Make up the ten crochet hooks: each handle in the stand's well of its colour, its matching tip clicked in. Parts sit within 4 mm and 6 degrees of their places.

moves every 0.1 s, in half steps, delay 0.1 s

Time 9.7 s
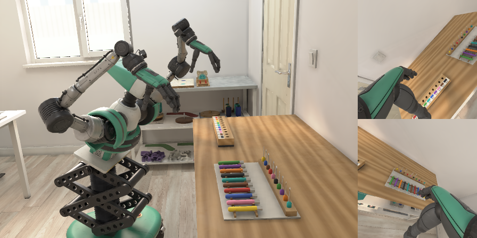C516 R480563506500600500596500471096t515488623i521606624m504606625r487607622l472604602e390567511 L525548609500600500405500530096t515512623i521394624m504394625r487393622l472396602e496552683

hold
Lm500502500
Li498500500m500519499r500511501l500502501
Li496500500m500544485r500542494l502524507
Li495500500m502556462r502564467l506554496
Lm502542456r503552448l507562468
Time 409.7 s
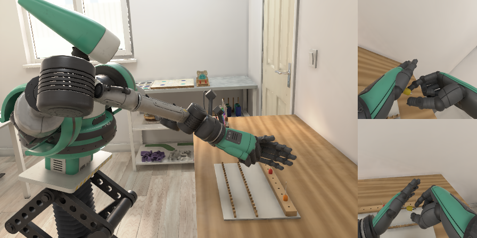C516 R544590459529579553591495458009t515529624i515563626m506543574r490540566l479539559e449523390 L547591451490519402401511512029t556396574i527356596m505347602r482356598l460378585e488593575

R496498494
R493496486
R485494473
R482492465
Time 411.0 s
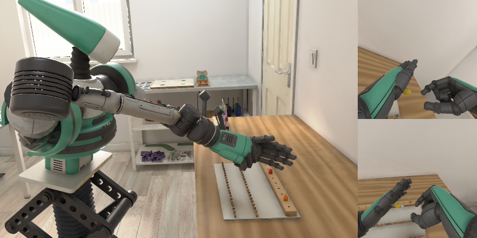C516 R539588450529579553591495458009t515530624i515563626m506543574r490540566l479539559e440523384 L547591451490519402401511512030t555396574i527356596m505347602r482356598l460378585e488593575

Rt500469501i505534501m499522542 Lt501500500
Rt500464498i505534498m498555545 Lt499499500
Rt500473497i504523496m501555530 Lt499500500
Ri505510497m501542509 Lt499500500
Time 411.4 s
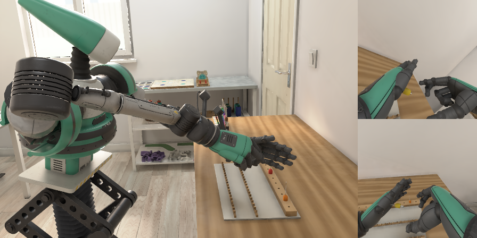C516 R539588450529579553591495458077t515497625i520600626m505577623r490540566l479539559e440523384 L547591451490519402401511512029t556396574i527356596m505347602r482356598l460378585e488593575

Rm502519500 Lt501500500
Lt499500500
Lt501500500
Lt499500500
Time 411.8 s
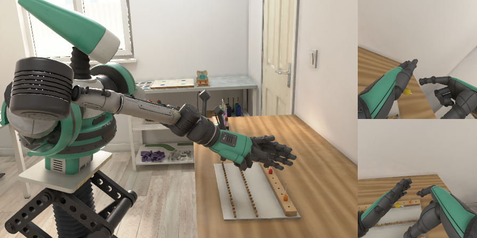C516 R539588450529579553591495458096t515488623i523601626m506606625r490540566l479539559e440523384 L547591451490519402401511512029t556396574i527356596m505347602r482356598l460378585e488593575

R500496500t500507502i501500500m500497500 L500498500497500501500
R499484497503502499500t500513502i500495500m500491500 L503492503487500506500
R499466497507502499500t500516501i500491499m500488500 L503488508476502512500
R496448499512502498500i500494499m500488500 L503488508469502518500t499499500
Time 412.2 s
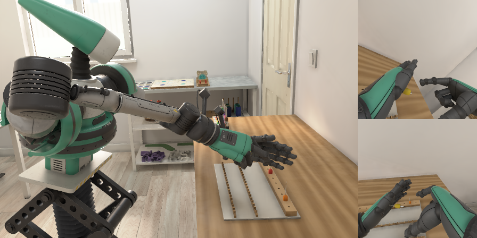C516 R539586449530579554590495457087t515497625i524596627m506601625r490540566l479539559e440523384 L547590451489513401401509512029t555396574i527356596m505347602r482356598l460378585e487594575

R498440499516504498500t500508499i500497498m500488500 L503488508465502518500t501500500
R501452507516504498500t500510500i500495499m500488500 L504488506465502518500t500500501
R506468513512502496500t500514500i500489500m500488500 L504490506465502516500
R506486511507502499500t500513500i500489500m500488500 L502492505465502516500
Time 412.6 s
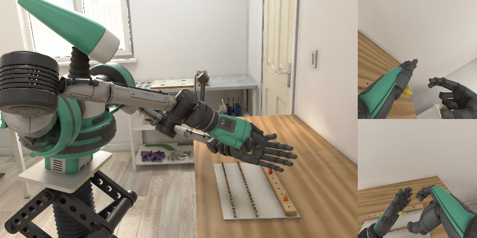C516 R539576450532573561589498455067t515508624i524591626m506587625r490540566l479539559e436520383 L548587453487490401401501513029t556396574i527356596m505347602r482356598l460378585e483600572

Rt500510500i500489500m500488500 L502492505465502518500t501500500
Rt500509500i500488500m500488500 L503490503465502518500
R498498499t500509500i500488500m500489500 L501492503465500516500
Rt500504500i500488500m500495500 L501490503465500518500
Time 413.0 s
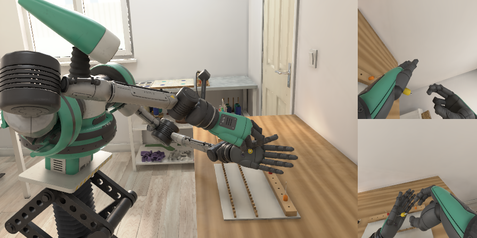C516 R540574452533571563589499454034t515523625i524574626m506571625r490540566l479539559e436520383 L549584454489461409402491516030t558397575i527356596m505347602r482356598l460378585e479606568

Rt500503500i500494500m500496500 L501490503465502518500t498499500
R500500500t500502499i500498499m500498499 L501488503465502516500
R501502503t501511497i500496498m500493498r500500498l500501499 L503488503467502517500
R506512513505500498500t500502500i500498500m500499500r499500500l500501500 L501486503473502515500t499499499
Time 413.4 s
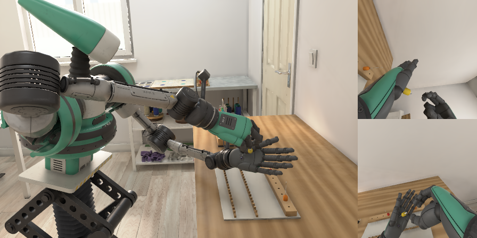C516 R540574451533571563589499454023t515528624i524566625m506565625r490540566l479539559e436520383 L549581455495438422404483520030t557397575i527356596m505347602r482356598l460378585e475611561

R511522522508500497500t501509498i499494499m500496499r500500499l500500499 L501488503478502513500
R513522522507502499500t501515495i499491498m499493497r500500497l500500497 L501494503486500507500
R509514516504502500500t500497501i500502501m500502501r500500501l500500501
R503506508 L500498500t499500500
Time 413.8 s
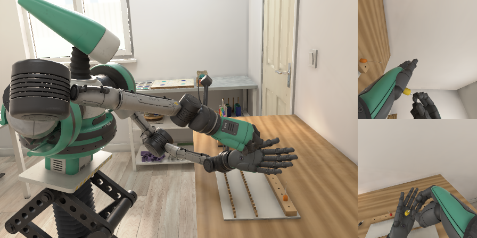C516 R542578455534567565589500454002t516541621i523558623m506558623r490540564l479539557e440523383 L550579456499428431405479524029t557396574i527356596m505347602r482356598l460378585e472613557

Rr500500502l500500502
Rr500500501 Lt498500500
R500500500t500498500
Lt498500500
Lt501501501
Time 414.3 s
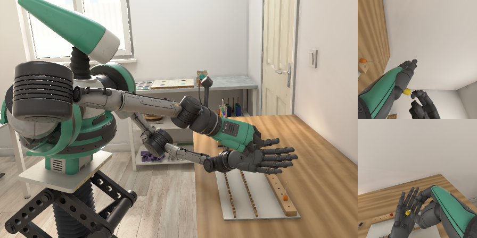C516 R543579456535567566589500453020t515530624i523565626m506565625r490540566l478539559e441524384 L550578456499428431405479524029t554396574i527356596m505347602r482356598l460378585e472613557

Lt500500501
hold
R499500502499498502500
R506506507500492511500
R513510511499484519500e521462534 Lt501500500
R517508516497480523500e531474536
